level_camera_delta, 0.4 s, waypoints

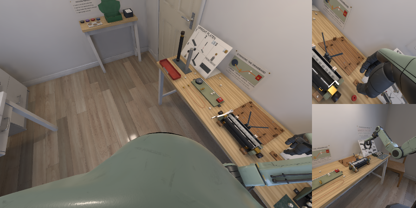R 653 606 135, 0 100 0, 77 0 64, 32, tips 19 31 149, 31 82 150, 8 82 150, -13 48 80. Base. Camera 801, 0 84 54, 100 0 0

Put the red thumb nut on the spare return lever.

R552636432500466499500t500500500i499500500m500500500r500500500 B500500500
